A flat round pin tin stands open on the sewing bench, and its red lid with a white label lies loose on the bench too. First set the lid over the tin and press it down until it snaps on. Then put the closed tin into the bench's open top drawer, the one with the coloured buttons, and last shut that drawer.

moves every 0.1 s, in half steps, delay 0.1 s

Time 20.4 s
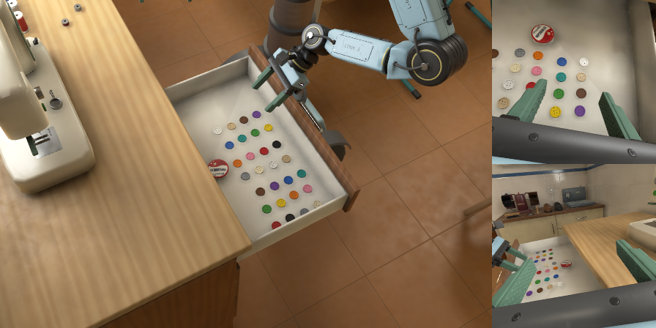C560 R461721491522507403403487477110e491718606 L523762450438574473460501592072e609689421

L570502581502516496500
L563510572502514498500
L550512553502512498500
L533508533502508498500
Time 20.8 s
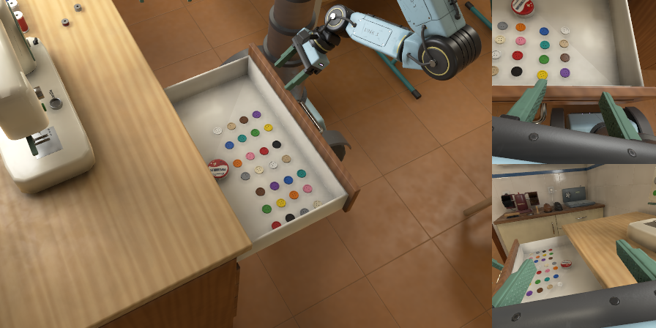C560 R461721491522507403403487477110e491717606 L536761465438576480470500595072e615689425

L516504517
hold
hold
L500500500
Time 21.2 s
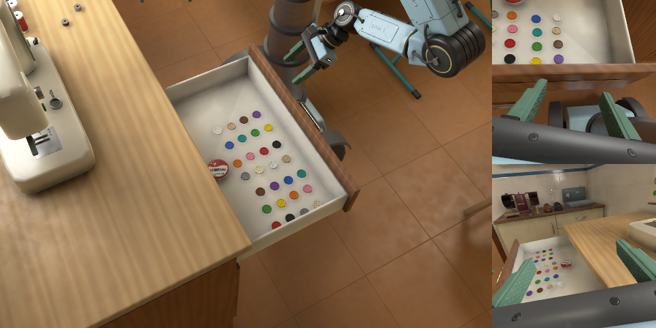C560 R461721491522507403403487477110e491717606 L542763472438576484475500597072e617689426

L500502500500500500460
L502518500500500500460
L502536500500500500460
L502548500500500500460
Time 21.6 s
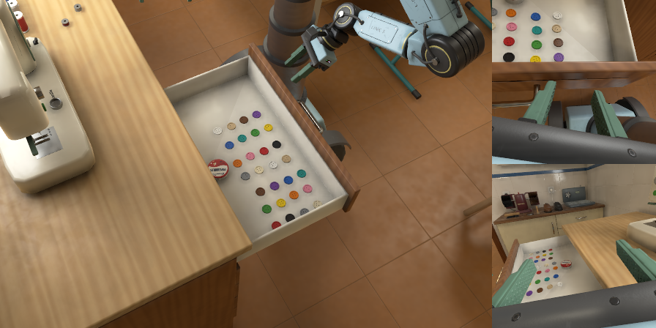C560 R461721491522507403403487477110e491717606 L542766472438577484475500597042e617689427

L502554500500500500465
L498554498
L492550497
L483532490
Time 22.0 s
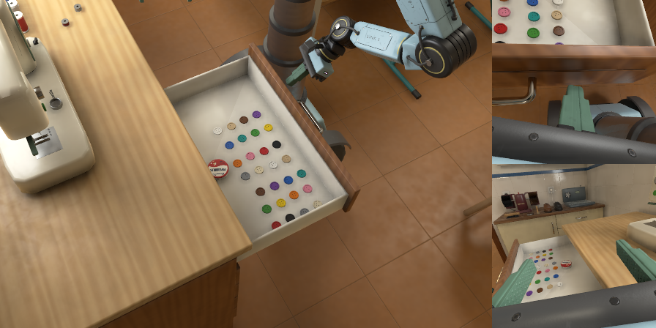C560 R461721491522507403403487477110e491717606 L542777472437576484475500597000e616694430

L474516484
L468504481
L462502482500498500500
L443500470498494502500
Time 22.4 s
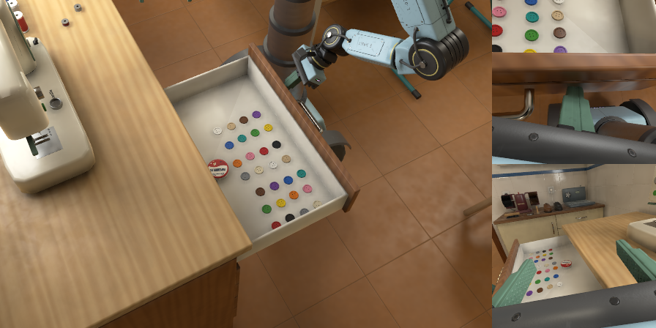C560 R461721491522507403404487477110e491717606 L538780469438577484475500597000e613697431

L415500454497490506500
L398500446497490508500
L394500444497488508500
L394500444497488508500
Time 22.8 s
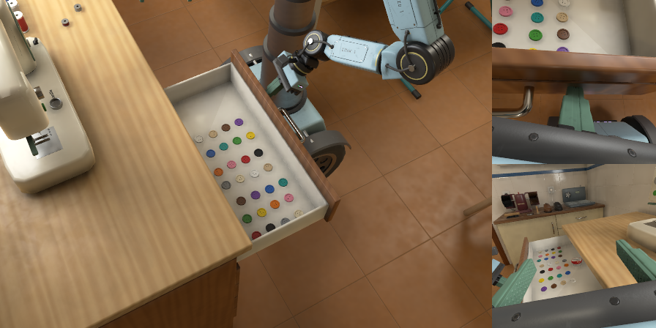C560 R461721491522507403403487477110e491717606 L522780461438575479468500595000e607700430

L394500444497488508500
L394500442497488508500
L394500442497488508500
L394500442497488508500
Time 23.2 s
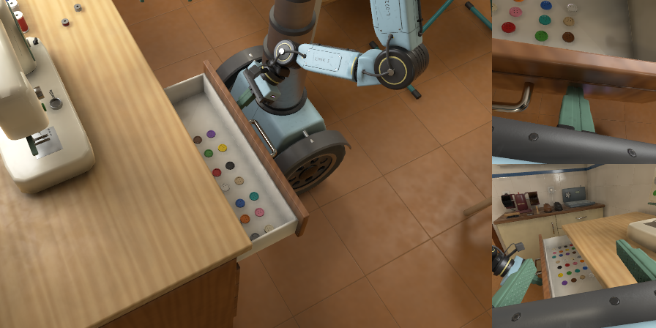C560 R461721491522507403403487478110e491717606 L503780450437572471459501591000e596706431

L394500442497488508500
L394500442497488508500
L398498444497488508500
L411498451497490508500
